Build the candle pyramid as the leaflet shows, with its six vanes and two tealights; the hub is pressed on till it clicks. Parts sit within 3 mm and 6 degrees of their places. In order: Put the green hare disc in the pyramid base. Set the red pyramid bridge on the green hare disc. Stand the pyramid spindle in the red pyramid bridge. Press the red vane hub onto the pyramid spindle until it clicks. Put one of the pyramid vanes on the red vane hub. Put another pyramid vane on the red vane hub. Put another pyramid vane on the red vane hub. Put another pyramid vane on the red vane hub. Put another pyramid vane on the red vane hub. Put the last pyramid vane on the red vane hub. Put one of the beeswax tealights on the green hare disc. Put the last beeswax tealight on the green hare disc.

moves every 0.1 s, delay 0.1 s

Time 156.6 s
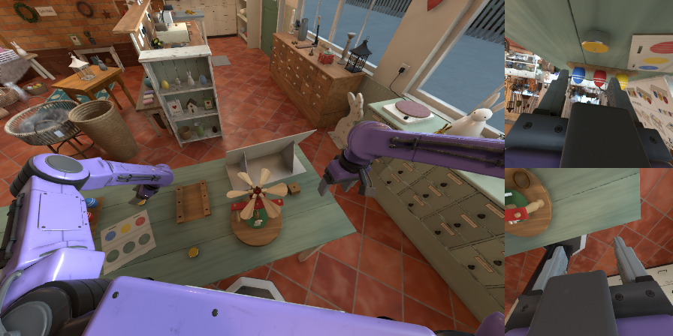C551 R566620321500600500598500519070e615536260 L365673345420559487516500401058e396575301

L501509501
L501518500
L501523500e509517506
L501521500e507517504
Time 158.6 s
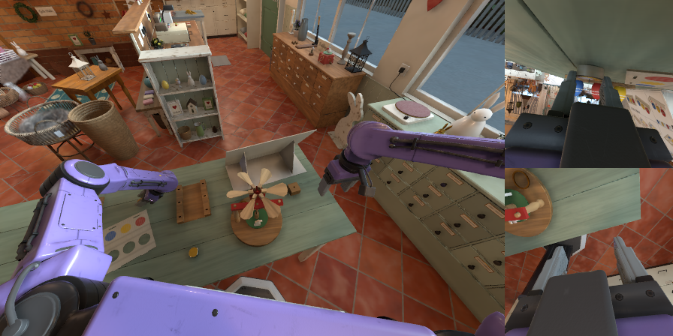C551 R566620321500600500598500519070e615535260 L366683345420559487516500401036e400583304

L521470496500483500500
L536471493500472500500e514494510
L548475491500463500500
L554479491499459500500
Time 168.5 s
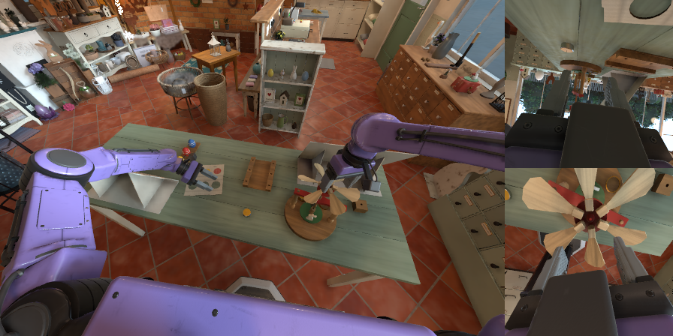C551 R566615321500600500598500519070e615534258 L458662355579559484520500598052e398574303

hold
R492494499497508500488 L493486500
R485490500494518499500 L486472502
R475491501490528500500 L479457504
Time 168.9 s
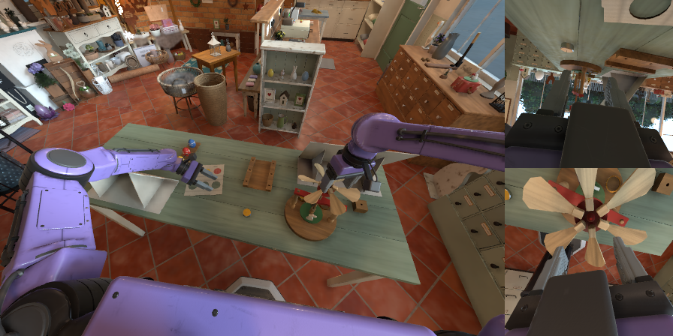C551 R565614321500600499599500517058e614533259 L457661355579559484520500598052e398573303

R468495500488534500500e467484522 L474450503
R463500500487537502500e469491524 L472447504
R462503501487539504500 L472448504
R462507501487539506500 L475457503
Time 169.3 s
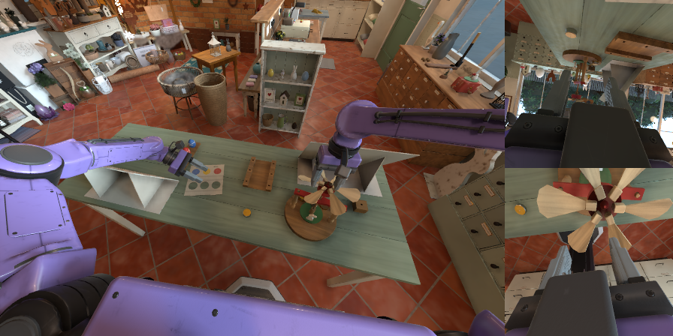C551 R555612321497599486598500478058e603527266 L449645356579559484520500598052e393564297

R462509502488539508500 L480467502
R461511502489539509500 L487482501
R460511504490540510500e496507511 L494492501
R460513505492540512500
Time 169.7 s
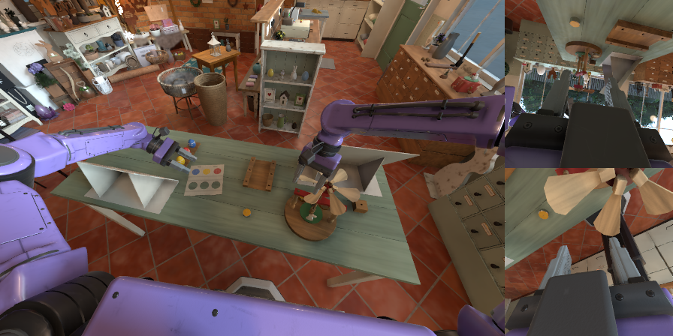C551 R541615322480595476576500435058e595526272 L441632357579559484520500598052e389559293

R461515506493539513500
R461518506495539514500
R461519507496539514500
R461522508498540514500
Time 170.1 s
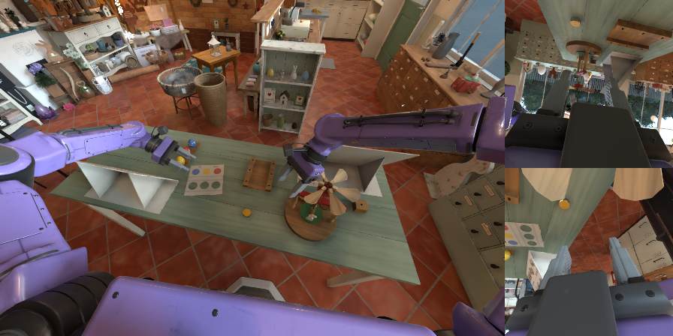C551 R524621324453587485530500404058e594530276 L440631358579559484520500598052e389560293

R462524509500540515500
R463528510502540515500
R464532511504540515500
R465538511506540514500
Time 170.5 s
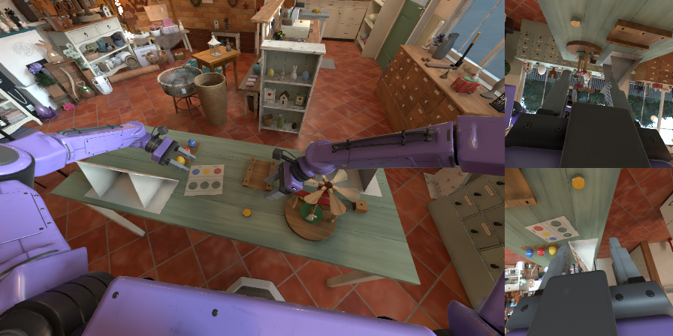C551 R512629327438578508487500401058e594532279 L441631358579559484520500598052e389560293

R467545511507539513500e491550535
R471552509507536511500e485565538
R475558508508532510500e477575537
R481562506507526507500e477579529
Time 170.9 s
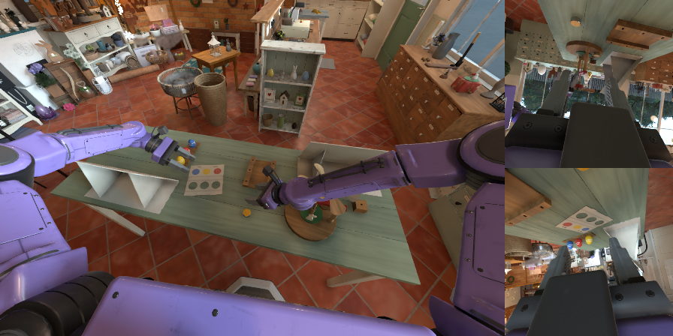C551 R500645331439567543442500418058e589548291 L441631358579559484520500598052e389559293

R487562503506519505500e475573520
R493555501504511503500 Le499502499
R497544500
R500527499
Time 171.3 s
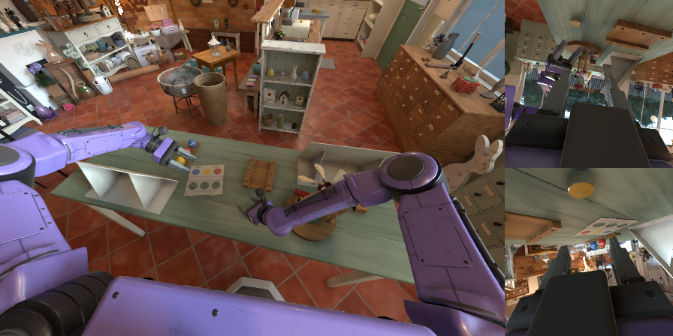C551 R494667333448560562423499436058e581574299 L441632358579559484520500598052e389560293

hold
R501502500
hold
hold
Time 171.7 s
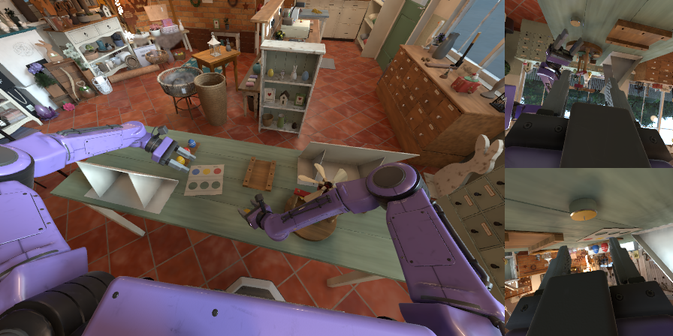C551 R494673333449559563422500437058e580580299 L441631358579559484520500598052e389560293

R500510499
R500519498
R500523497
R500520498
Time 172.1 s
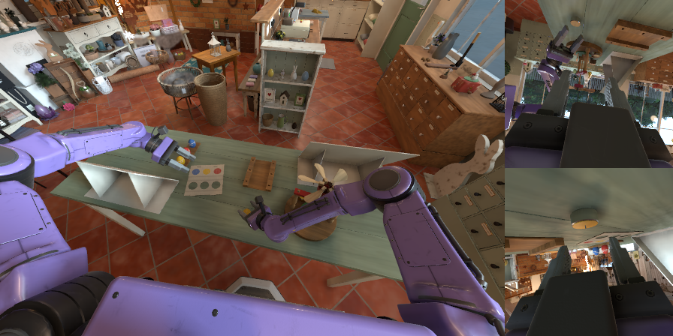C551 R494678333449559563422500437058e579583299 L441631358579559484520500598052e389560293

R500517499
R500514500
R500509500
hold
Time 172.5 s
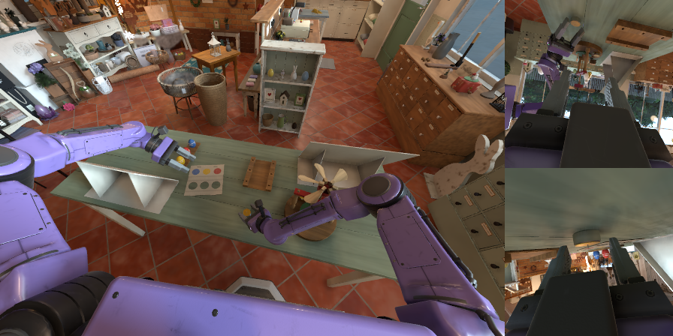C551 R494684333449559563422500437058e578589298 L441631358579559484520500598052e389560293

R501501499500501499500
R501500499500501499474
hold
R500500500500500500500
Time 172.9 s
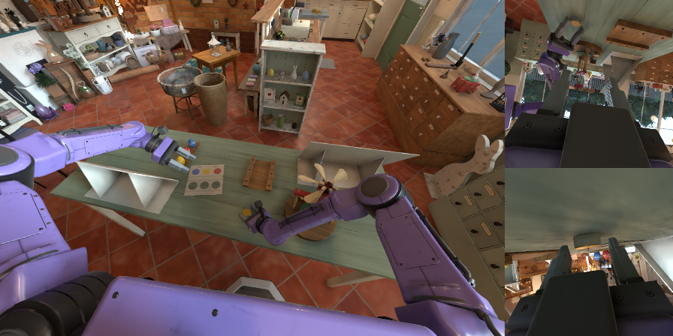C551 R494684332450559563422500438040e578589298 L441631358579559484520500598052e389560293

hold
hold
R500500500500500500494
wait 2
R500490500
R500480500
R500464501
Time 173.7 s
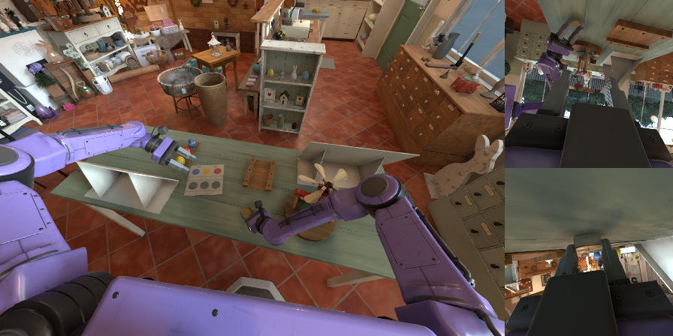C551 R494684332450559563422500437036e578589298 L441631358579559484520500598052e389560293

R500454501e508461502
R502445504e509452500 Le501499501
R505442509500499500500e513450496
R510446521500497500500e519452491
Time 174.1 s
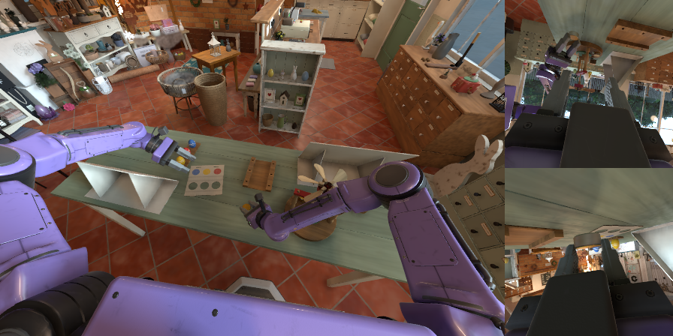C551 R494666333450559563422500437036e582572299 L441632358579559484520500598052e389560293

R515451533500495500500e524457487
R521458542500493500500e523467486
R524461546500493501500e523471485
R525464547500493501500e520478486
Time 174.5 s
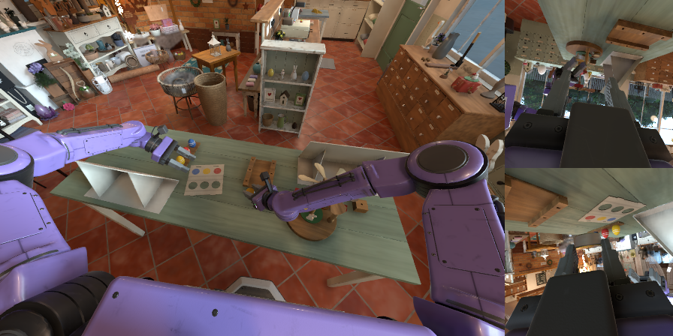C551 R499650343447559561425501434036e588560295 L441631358579559484520500598052e389559293

R526466547500493500500
R527468547500492500500
R529468547500492500500
R530469546500492500500
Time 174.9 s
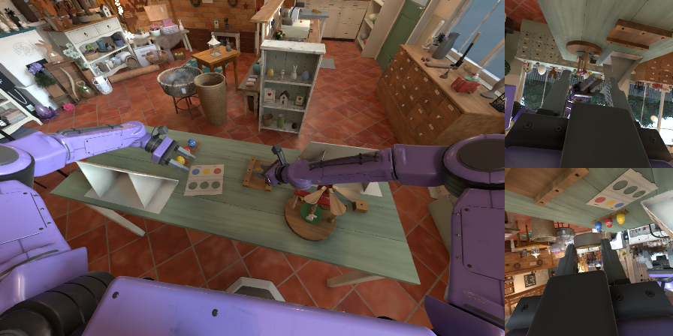C551 R508638360441559555432500427036e594554291 L441631358579559484520500598052e389559293

R532469545500491500500
R534470543500491500500
R537471541500490500500
R541471537501490500500
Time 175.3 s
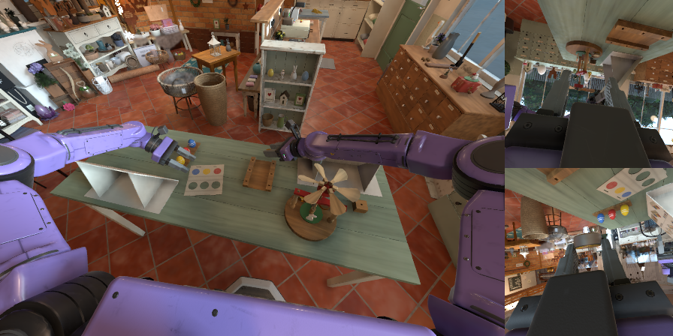C551 R519627377435559548440500420036e596553289 L441631358579559484520500598052e389559293

R545471532501489500500
R550472523500488500500
R553474514500487500500
R556477501500486500500
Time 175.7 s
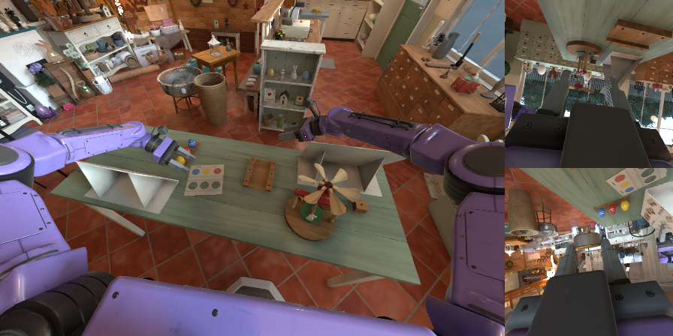C551 R535616389429559539452500413036e597558290 L441631357579559484520500598052e389559293

R557482489500486500500e512512496
R557487477500486500500e520509489
R556493468500487500500e526506484
R553499461500488500500
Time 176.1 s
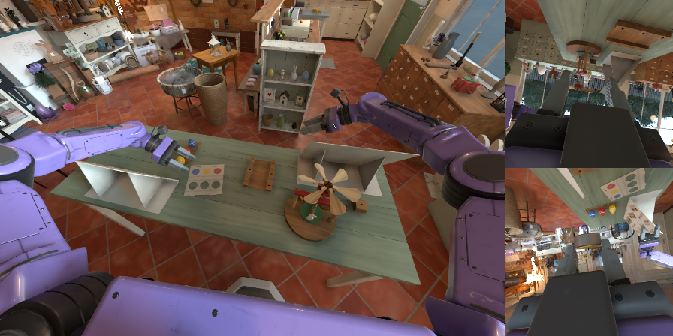C551 R558608385423558526469501405036e604562287 L441631357579559484520500598052e389559293

R549504457499489500500
R545510454499489500500
R542514453499490500500
R540521452499490500500
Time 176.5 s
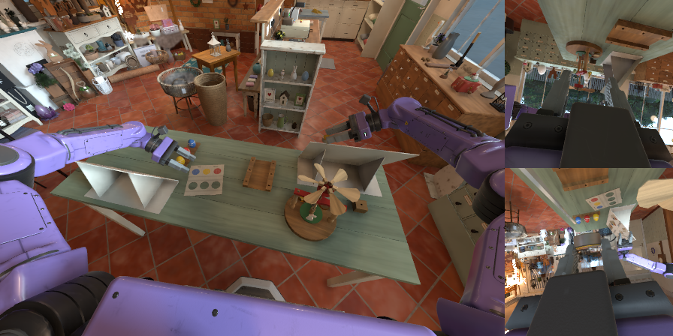C551 R574609373421559517480501402036e612563281 L440631358579559484520500598052e389560293

R538527453499491500500
R535533455500491500500
R532539458500492500500
R528545462499493500500e513519484
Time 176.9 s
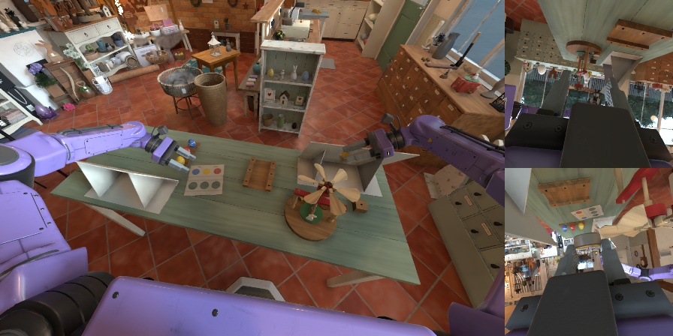C551 R589618356419559508490501400036e621565271 L441631358579559484520500598052e389560293

R523550466499495500500e510521489
R519555473499496499500e505523496
R516559478500497499500e500524502
R512561485500497499500e494530510
